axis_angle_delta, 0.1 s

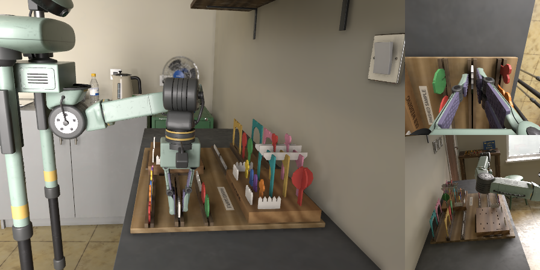R 547 -392 50, -1 0 -100, -100 2 1, 16. Base. Camera 501 -1075 386, 13 96 -25, 99 -13 3

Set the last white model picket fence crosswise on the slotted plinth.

position: 0.0 0.0 0.0; rotation: -0.34 -0.06 0.94 0.1; gripper: 0.0
base: 0.0 0.0 0.0
